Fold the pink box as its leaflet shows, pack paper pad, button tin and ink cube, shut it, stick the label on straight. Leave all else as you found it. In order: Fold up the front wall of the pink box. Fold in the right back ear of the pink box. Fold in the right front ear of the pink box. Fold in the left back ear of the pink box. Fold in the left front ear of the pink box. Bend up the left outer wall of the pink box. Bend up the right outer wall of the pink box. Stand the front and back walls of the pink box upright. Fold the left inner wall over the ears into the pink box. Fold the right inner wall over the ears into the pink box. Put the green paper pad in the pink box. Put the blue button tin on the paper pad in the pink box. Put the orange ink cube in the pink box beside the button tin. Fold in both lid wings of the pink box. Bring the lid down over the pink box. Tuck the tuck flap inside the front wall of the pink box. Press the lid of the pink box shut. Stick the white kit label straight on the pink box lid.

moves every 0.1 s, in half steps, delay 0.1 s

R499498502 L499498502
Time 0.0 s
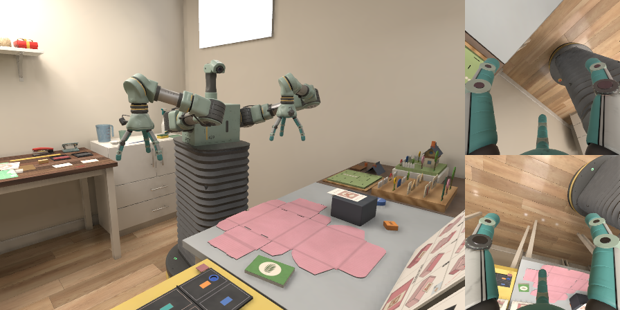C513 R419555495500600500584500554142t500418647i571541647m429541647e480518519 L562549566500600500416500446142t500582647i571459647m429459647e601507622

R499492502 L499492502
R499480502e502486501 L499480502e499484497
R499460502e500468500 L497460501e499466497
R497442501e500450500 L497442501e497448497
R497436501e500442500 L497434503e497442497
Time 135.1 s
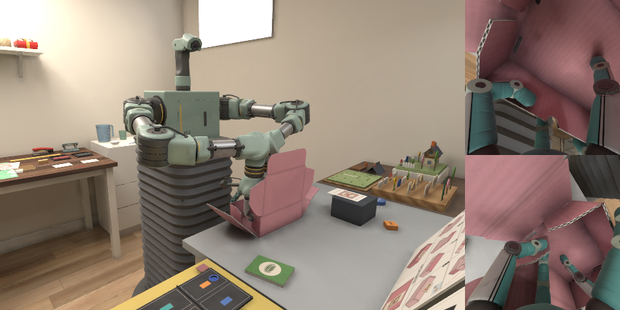C513 R516597453497600508547495588066t500501641i595555630m489509646e451534428 L526601488494598518527518406065t500588645i517491608m487492648e566520533

R498502506t500496503i488493510
Rt500500501i489494508
Rt500505499i489494508
Rt500510496i489493508
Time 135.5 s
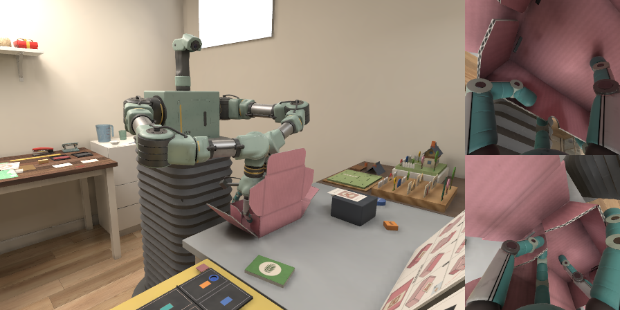C513 R516597454497600508548494588062t500494645i586550637m490505646e451535428 L526601488494598518527518406065t500588645i517491608m487492648e566520533

Rt500514493i489493508
L503514510
hold
hold
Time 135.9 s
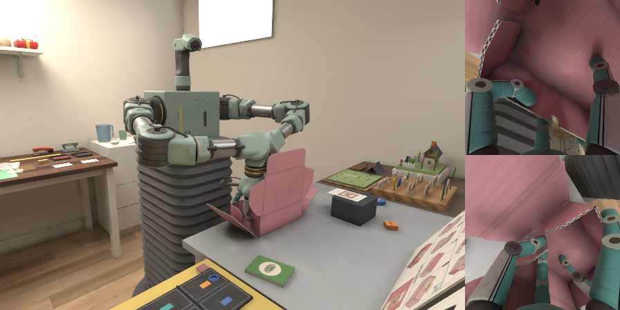C513 R516597454496600509548494588059t500497645i585549638m490506646e451534428 L526601488494598518527518405064t500587645i517492608m487492648e566520533

hold
Lm492496500
Lm487493503
Lm484490505
Lm484490504
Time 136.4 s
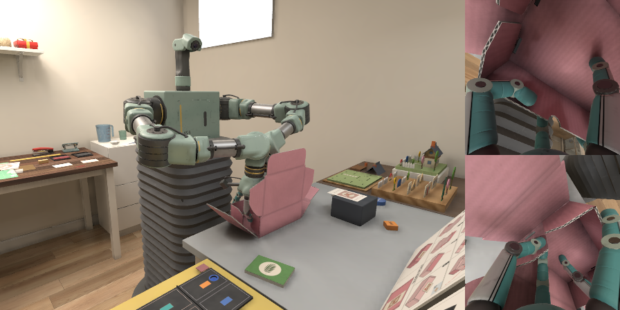C513 R516597454496599509548494588059t500498645i585549639m490507646e451534428 L527601488494598517527518405068t500586645i517492608m482489648e566520533

Lm483490502
Lm483490501
Lm483490500
Lm483490499
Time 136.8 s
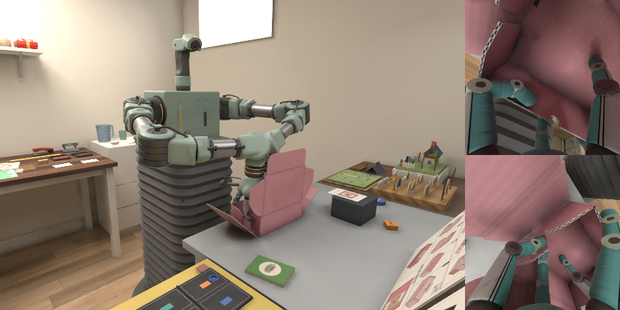C513 R516597454496599509548494588059t500498645i584549639m490507646e451534428 L527601488494598517526518405083t500586646i517492608m462477653e566520533

hold
hold
R499510502 L503494510512502502500
R499514502 L506472508512506502500
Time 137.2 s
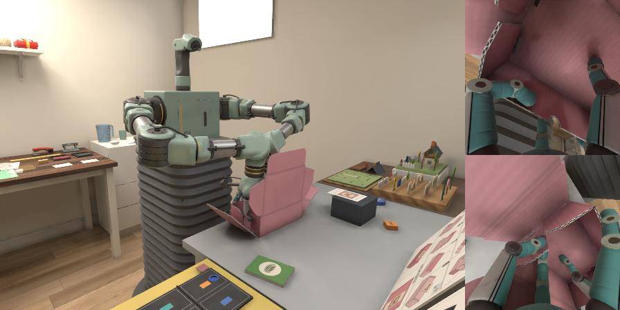C513 R516597454496599509548494588059t500498645i584549639m490507646e451534428 L527601488494598518526519405095t500585646i517492608m446468652e566520533

R499518502 L508444507512508502500
R497520501496500499500 L508416507508508501500t500496501m492496497
R497520501t500501496i495498502 L508388513t500499501
Ri493498504 L511376523502502501500m493496496
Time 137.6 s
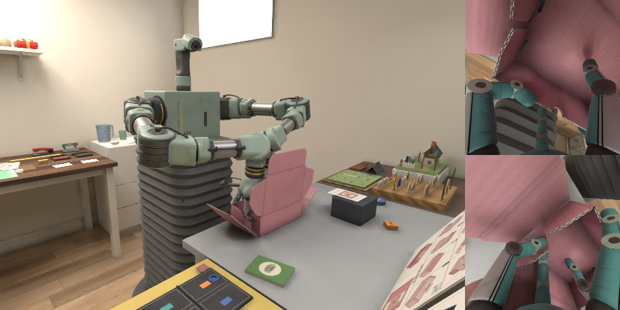C513 R516598454496599510548493588059t500499644i585548638m490508646e451535428 L528595489495597522523523405092t500579648i517491608m444467651e566515533

Rt500500496i490497505 L532384535491498501500m496498497
Rt500503497i487495507 L558404541483494500500t500499500m497499498
Rt500505498i485494508 L584432544470488500500
Ri488495508 L603456546462486500500
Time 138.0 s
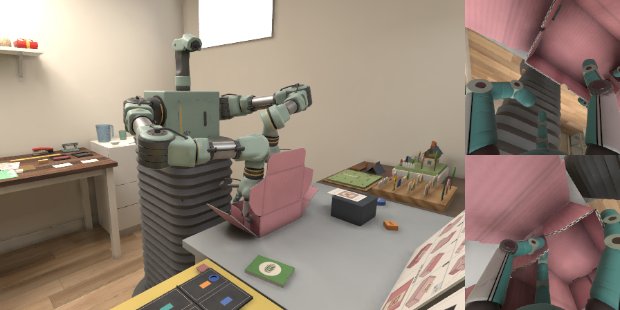C513 R515598454496600509547494588059t500495642i584549638m491506645e451535429 L532577493495598519523520405098t500578649i517491608m437463647e569503541

L614472544458484500500
L618480543456484499500
L619482541454484499500
L620482539454484499500
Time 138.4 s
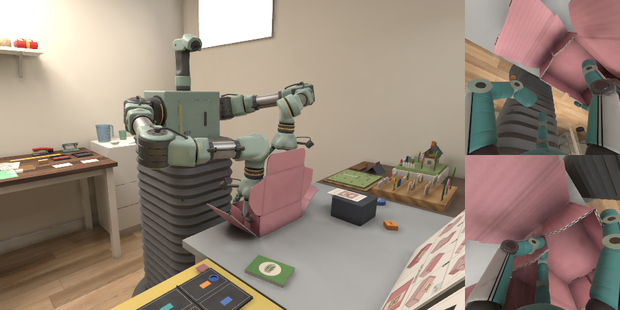C513 R516598454496599509547494588059t500496643i585549638m491506645e451535428 L548571499493600498530500405098t500578649i517491608m436463647e578502565

L618484537454484499500
L620482533454482499500
L620482531454482499500
L615482529456484498500
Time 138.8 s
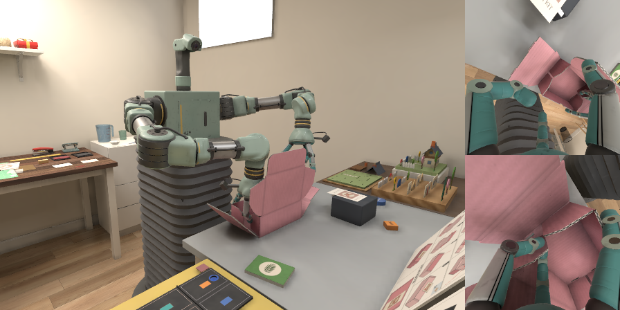C513 R516598454496599509547494588060t500495643i584550638m491506645e451535428 L567569504495596472538476411097t500577649i517491608m436463647e581508589

L584486521469488498500
L549492513
L518494502492496499500
hold
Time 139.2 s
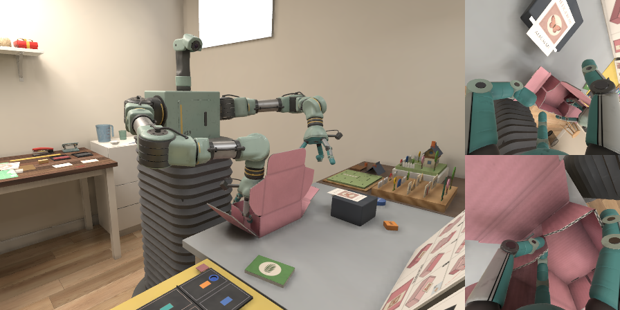C513 R516598455496600509547494588060t500495643i584549638m491506645e451535428 L582566507498589454545460420098t500578649i517491608m436463647e580513604

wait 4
L496498499
hold
L497498497
hold
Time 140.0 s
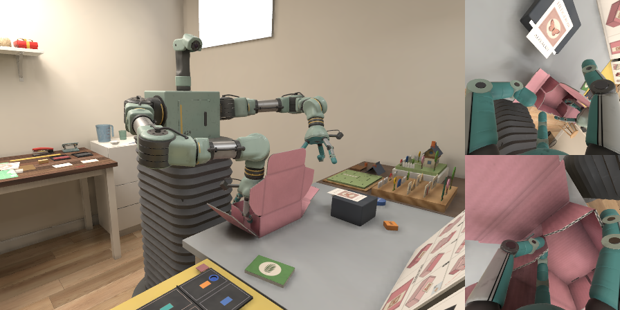C513 R516598455496599509547494588060t500495643i584549638m491506645e451535428 L583566507498588453545459421098t500578649i517491608m436463647e580514604

hold
hold
Lt500480506m515509498
Lt500439504m540523480
Lt500428497m544525462
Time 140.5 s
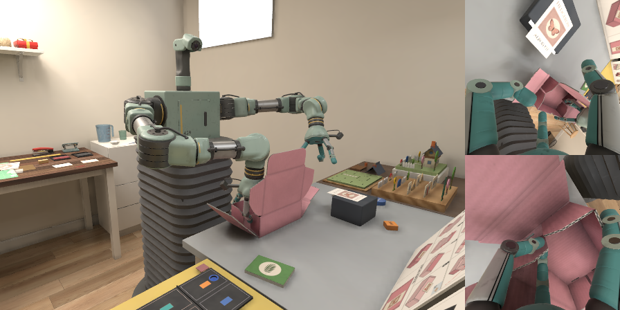C513 R516598455496599509547494588060t500495643i584549638m491506645e451535428 L583566506498588453545459421092t500574650i517491608m439465647e580514604

hold
Lt500475492
Lt500493497
Lt500497499m501501497
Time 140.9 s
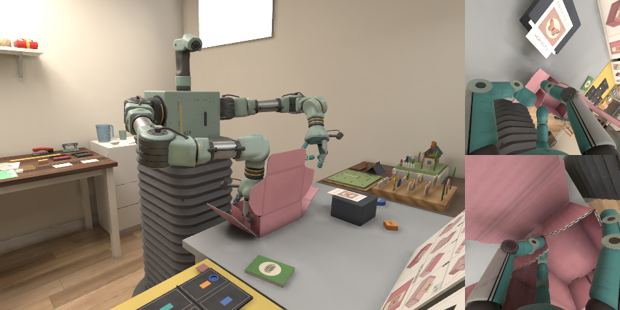C513 R516598455496599509547494588060t500495643i584549638m491506645e451535428 L583566506498588453545459421012t500503648i517491608m483490611e580514604

hold
hold
Lm506503502
hold
Lm499499506
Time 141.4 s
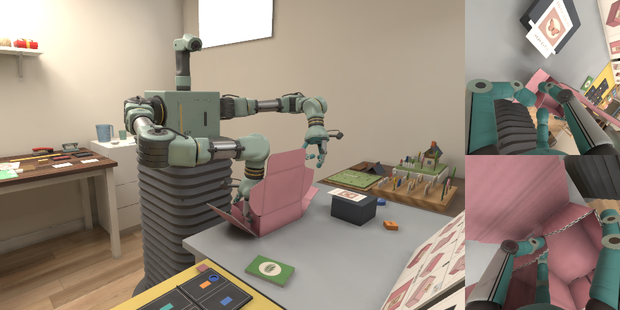C513 R516598455496599509547494588060t500495643i584549638m491506645e451535428 L583566506498588453545459421007t500500647i517491608m486492610e580514604

Lm491495508
Lm492496508
Lm495497506
Lm497499505
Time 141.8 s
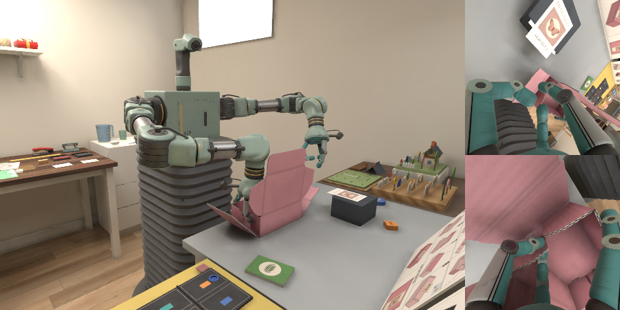C513 R516598455496599509547494588060t500495643i584549638m491506645e451535428 L583566506498588453545459421011t500500647i517491608m481489617e580514604

Lm498499505
Lm498499505
Lm497498505
Lm497498505
Lm497498505
Lm497498505
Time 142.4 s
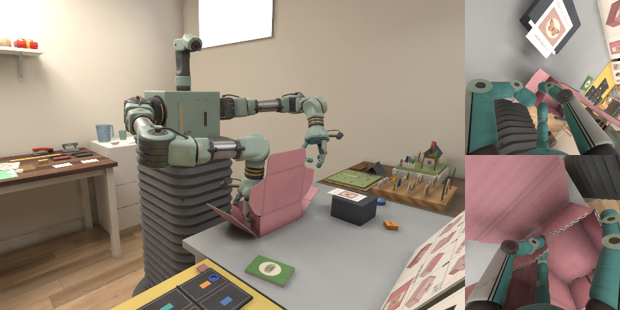C513 R516598455496599509547494588060t500495643i584549638m491506645e451535428 L583566506498588453545459421015t500500647i517491608m476486627e580514604

Lm497498505
Lm506504503
Lm497498504
Lm491495504
Lm491495504
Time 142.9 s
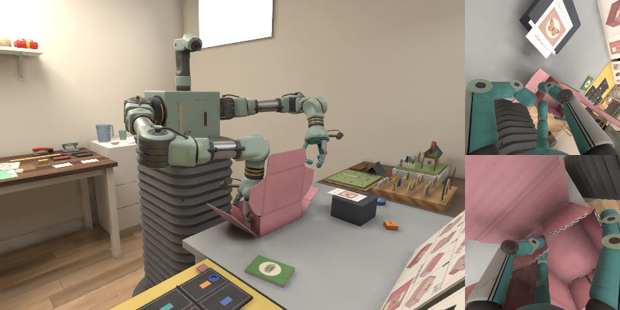C513 R516598455496599509547494588060t500495643i584549638m491506645e451535428 L583566506498588453545459421017t500500647i517491608m474485634e580514604

Lm494496504
Lm497498504
Lm497498503
Lm496498503
Lm495497503
Lm495497503
Lm495497503
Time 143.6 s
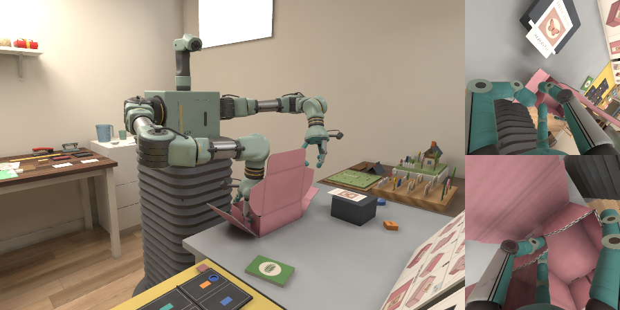C513 R516598455496599509547494588060t500495643i584549638m491506645e451535428 L583566506498588453545459421027t500500647i517491608m461477642e580514604

Lm495497502
Lm495497502
Lm495497502
Lm495497502
Lm492495501
Lm495497501
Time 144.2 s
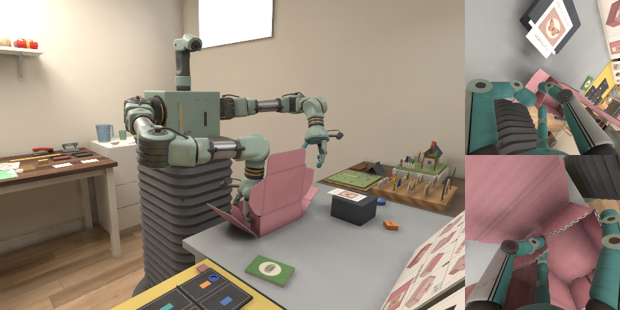C513 R516598455496599509547494588060t500495643i584549638m491506645e451535428 L583566506498588453545459421034t500500647i517491608m451472647e580514604

Lm495497501
Lm496498501
Lm496498501
Lm495498501
Lm495497500
Lm495497500
Lm495497500
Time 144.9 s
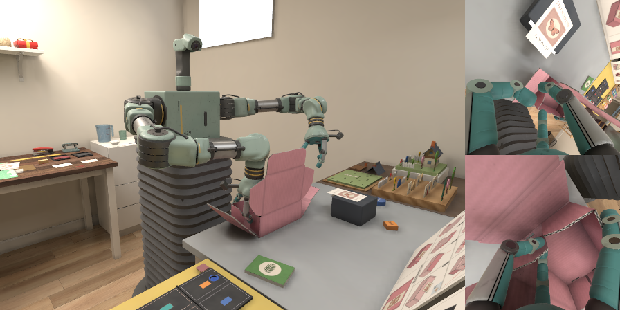C513 R516598455496599509547494588060t500495643i584549638m491506645e451535428 L583566506498588453545459421043t500500647i517491608m439465648e580514604

Lm495497500
Lm495497499
Lm494497499
Lm494497499
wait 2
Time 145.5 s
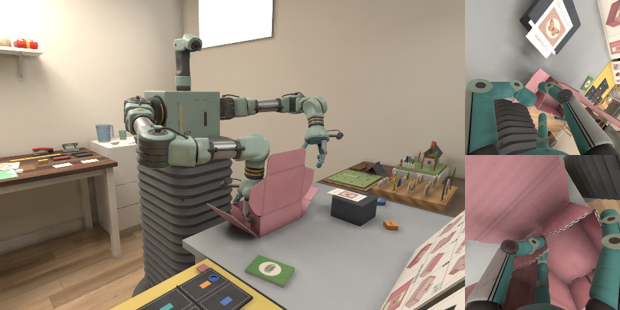C513 R516598455496599509547494588060t500495643i584549638m491506645e451535428 L583566506498588453545459421051t500500647i517491608m429459647e580514604

R499514497 L525520526506500496500
L550544551510500489500
R499516497 L566574567513498486500
R499518497 L561592561512498485500e494520523
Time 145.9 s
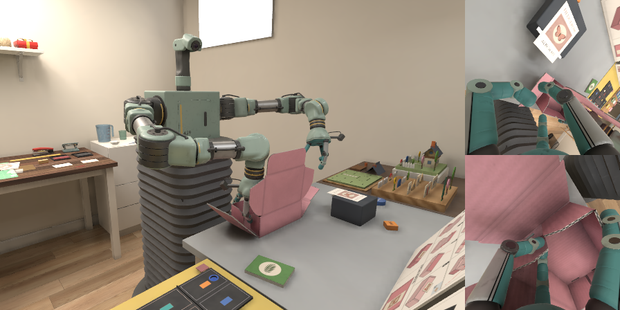C513 R516598455496599509547494588060t500495643i584549638m491506645e451535428 L587570511501590456544460420052t500500647i517491608m428459647e579514606

L529596531510500489500e501524503
L497586501505500493500
L467556474497500501500
L451522458490500511500
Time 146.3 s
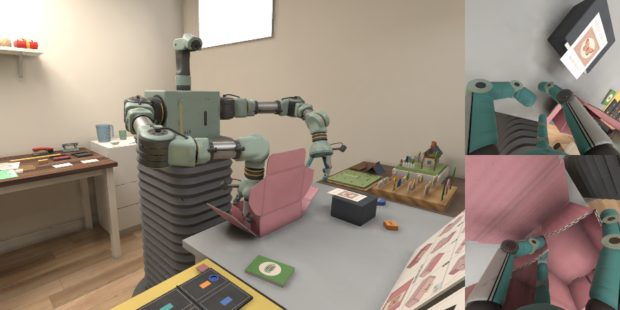C513 R516599455496599509547494588060t500495643i585549638m491506645e451535429 L592585516506591460542461418052t500500647i517491608m429459647e579518608

L443488451480500521500
L440470447474500531500
R499516496 L437460444469500534500
L434462441469500536500m500500499
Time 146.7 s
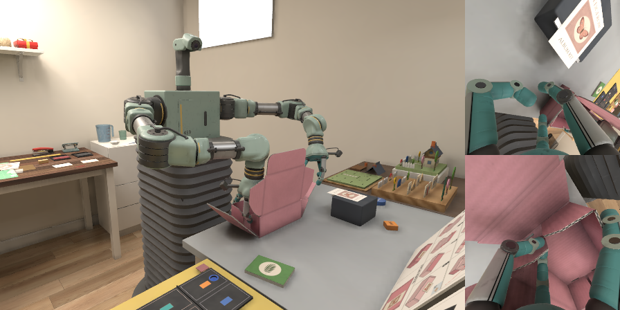C513 R516599455496600509547494588060t500495643i585549638m491506645e451535429 L582583507494586449548458423051t500500647i517491608m429459647e579522606

L429466437472500531500
L431472438479500524500m500499499
L447482452487500514500m498499499
Lm497498499
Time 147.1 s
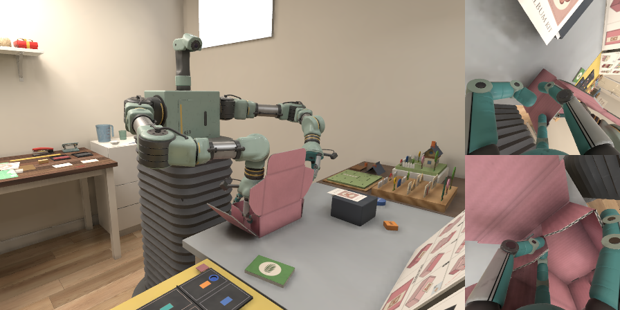C513 R516599455496599509547494588060t500495643i585549638m491506645e451536429 L573579498483578439554456428050t500500647i517491608m430459647e580524604

L485494488497500503500m496499499
Lm495500499
Lm495501499
Lm496502500
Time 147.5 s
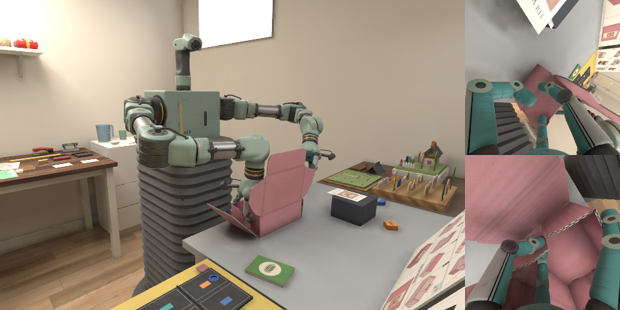C513 R516599455496599509547494588060t500496643i585550638m491506645e451535429 L570578496481576438555455429052t500500647i517491608m428458646e580525603

Lm498502500
Lm501502501
L495500496m501500499
L479506480m500497498
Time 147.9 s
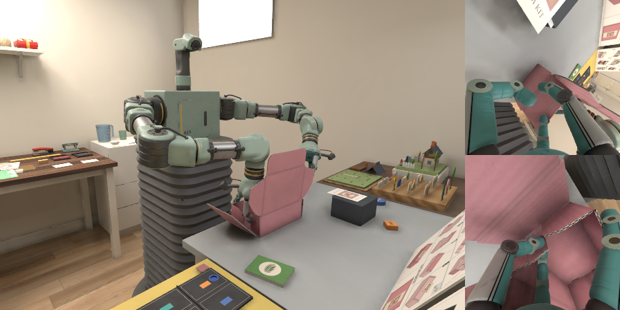C513 R516599455496599509547494588060t500496643i585550638m491506645e451536429 L570578496481576438554455429052t500500647i517491608m427460647e580525603

L459514465503498497500m499495497
L443522451512498489500m501496498e511496426
Re502516505 L441528445520500484500m502498500e511486402
L448536448531504485500m503501502
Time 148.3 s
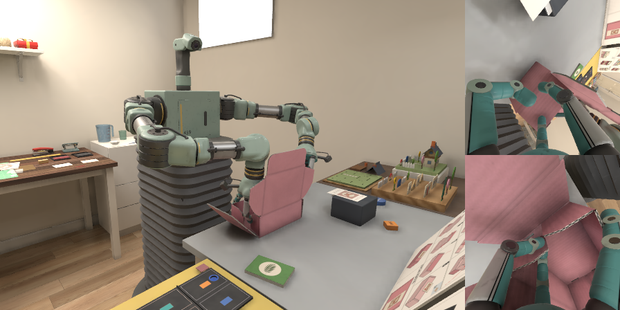C513 R516599455496599509547494588060t500496643i585550638m491506645e451535429 L563581490484579441553457427053t500500647i517491608m429456645e581525594

L460542456536508489500m503503503
L472540465538510488500m504507504
L479532474538510482500m503509504
L485522482534508469500m502510504
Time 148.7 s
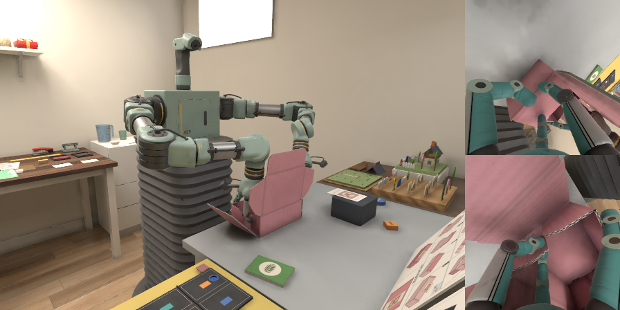C513 R516599455496599509547494588060t500496643i585550638m491506645e451536429 L558587485487590458547468417051t500500647i517491608m430460648e581522577

Ri495496503 L487512489528508461500m501507502
Ri493495504 L486514493524508455500m502503501
Ri491493505 L485514495520508454500m498495497
Ri487492508 L485516495519510452500m498489496
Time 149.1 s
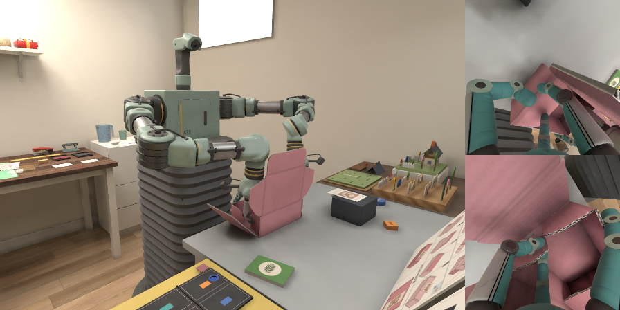C513 R516599455497600509547494588059t500496643i585548638m491506645e451536429 L558587484503595469538471412052t500498645i517491608m428464648e580516567

Ri489494508 L486516497518510455500m500485495
Ri492497506 L488516498514510467500m501486495
Lm504488497
hold
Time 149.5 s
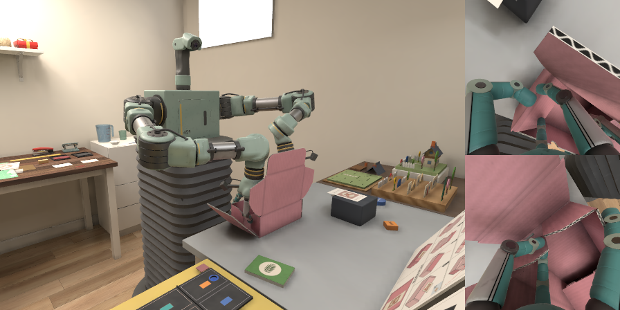C513 R516599454497600509548494588060t500496643i586549637m491506645e451536429 L557587483523594476527470409058t500496644i517491608m425452643e577509555

hold
hold
L494516504
L492514504504502499500
L491508501510502495500
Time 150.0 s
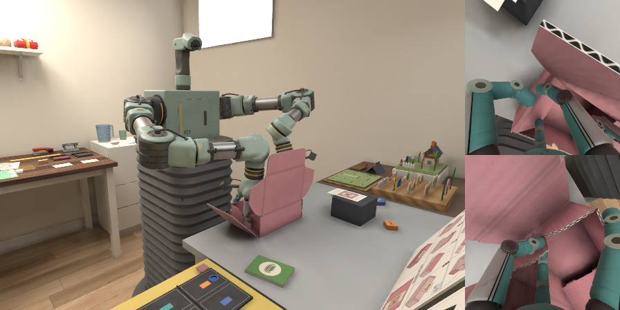C513 R516599454497600509548494588060t500496643i587549637m491506645e451536429 L557587483525594477526470408060t500495644i517491608m426449642e576508553

L488502498518502489500
L485500495526504486500
L482498490529508485500
L484498492523508489500
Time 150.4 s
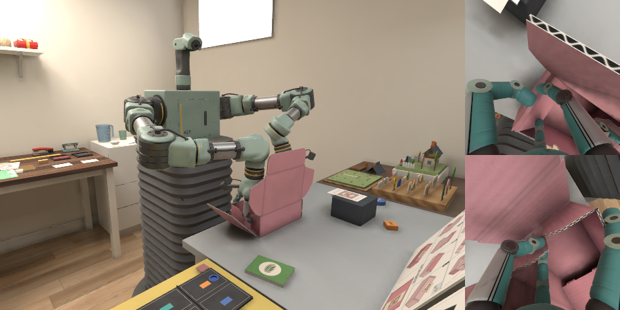C513 R516599454497600509547494588060t500496643i587549637m491506645e451536429 L557587483530594483525476406059t500496645i517491608m426449642e573506548

L486498493
Lm503499501
Lm503502502
Lm502503502
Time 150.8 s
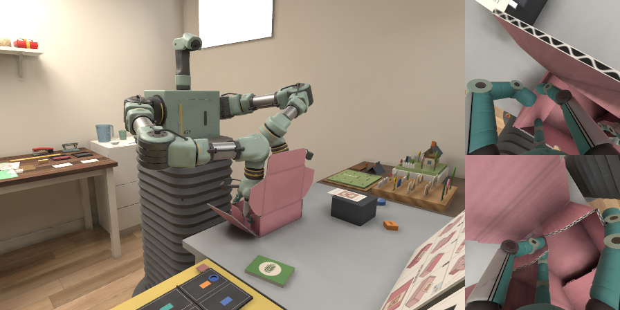C513 R516599454497600509547494588060t500496643i587550637m491506645e451536429 L556586482534594492522484404059t500496645i517491608m427448642e570503542

Lm502503502
hold
L496510499504500499500
L494516498507502498500
L494522498507504492500
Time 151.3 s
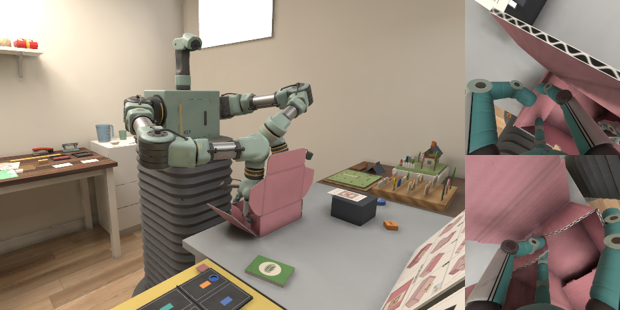C513 R516599454497600509547494588060t500496643i586550637m491506645e451536429 L556586482534594493521485404058t500496645i517491608m427449643e569503540

L492524499507506486500
L491526501504508476500m503503502
L489526502504510472500
L490526503502510477500
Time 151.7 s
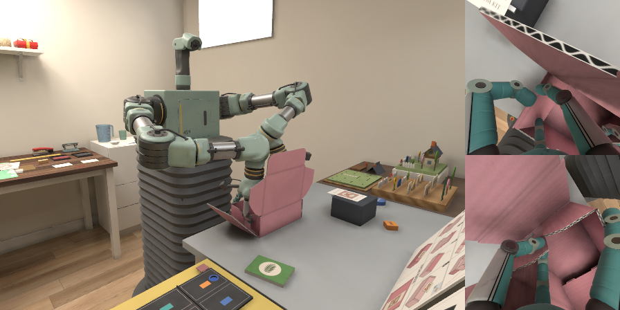C513 R516599454497600509547494588060t500496643i586550637m491506645e451536429 L555587482543590494518486403060t500494643i517491608m427450643e565501535

hold
hold
hold
hold
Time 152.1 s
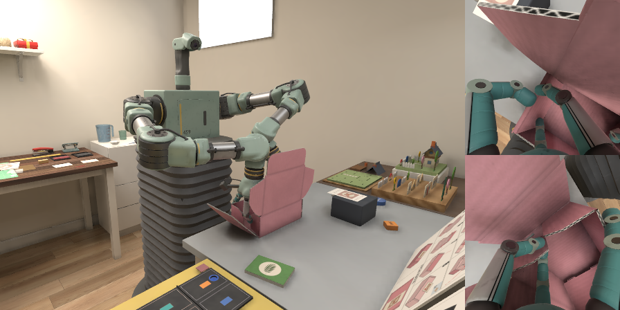C513 R516599454496600509547494588060t500496643i586550637m491506645e451536429 L555587481550586493513485402060t500494643i517491608m426450643e563500532

L496516505499496510500
L498508506497492520500
R499512497 L500502506493490532500
R499508497 L502496507494492536500
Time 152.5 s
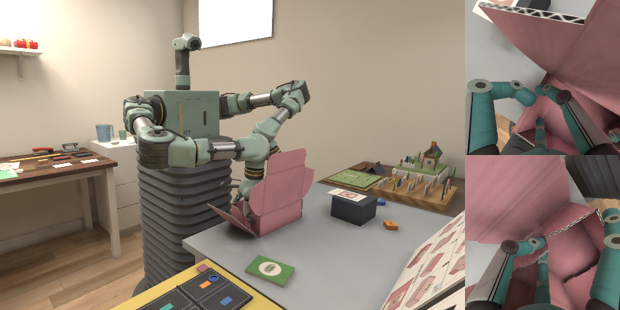C513 R516599454496600509547494588060t500496643i586550637m491506645e451536429 L555587481548588494515485402059t500494643i517491608m427451643e564501534

R499504497 L501496504494496530500m503501501
R499500497 Lm502502501
Lt500503502m501502501
hold
